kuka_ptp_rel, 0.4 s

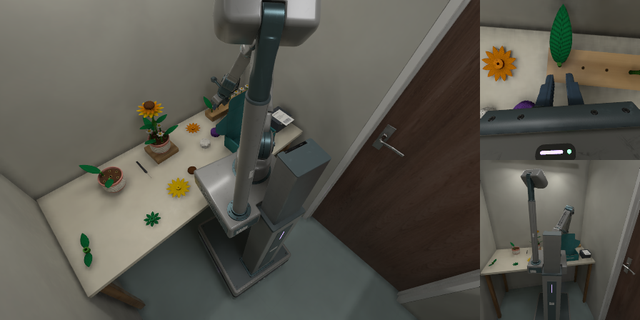R joints 36 43 21 117 26 5 -69, 566 -109 98, 37 15 -92, 36 -93 -1, 18. Torso joints 600. Base. Camera -379 415 1019, 48 -38 -79, -54 -84 8

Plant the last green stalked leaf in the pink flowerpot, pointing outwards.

PTP_REL {A1 -0.07, A2 0.26, A3 -0.01, A4 -0.13, A5 -0.06, A6 -0.14, A7 0.04}
